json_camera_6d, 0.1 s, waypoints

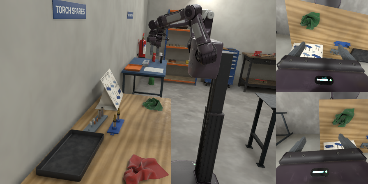R 185 -365 2171, -7 95 31, -6 31 -95, 110. L 107 -316 1794, -7 95 31, -6 31 -95, 110. Base. Camera 775, 7 -95 -32
{"right": {"position": [0.185, -0.365, 2.171], "rotation": [0.996, 0.082, -0.036, -0.060, 0.311, -0.949], "gripper": 0.110}, "left": {"position": [0.107, -0.316, 1.794], "rotation": [0.996, 0.081, -0.037, -0.060, 0.310, -0.949], "gripper": 0.110}, "base": [0.000, 0.000, 0.000]}

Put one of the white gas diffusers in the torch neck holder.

{"right": {"position": [0.185, -0.365, 2.171], "rotation": [0.996, 0.082, -0.036, -0.061, 0.312, -0.948], "gripper": 0.110}, "left": {"position": [0.107, -0.316, 1.794], "rotation": [0.996, 0.082, -0.036, -0.060, 0.311, -0.949], "gripper": 0.110}, "base": [0.076, 0.045, -0.135]}
